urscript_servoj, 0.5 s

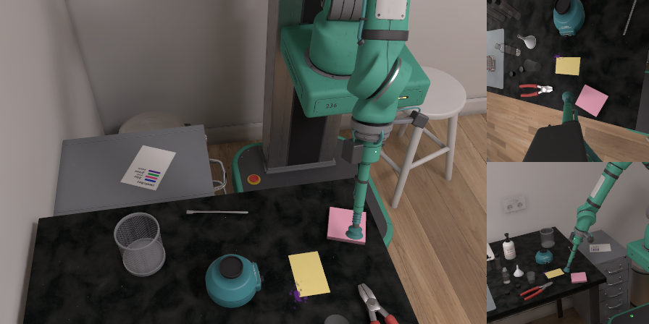R joints 13 -2 34 115 -4 13 61, 536 -108 810, 36 -9 -93, -91 -25 -33, 40. Torso joints 494. Camera 997 -400 1571, -66 11 -74, 16 99 0
servoj([0.2218, -0.0426, 0.5956, 2.0048, -0.0719, 0.2313, 1.0704])
rq_move(0)
set_torso([0.494])

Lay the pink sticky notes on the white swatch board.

servoj([0.2258, -0.0705, 0.6048, 2.0459, -0.0293, 0.2262, 1.0302])
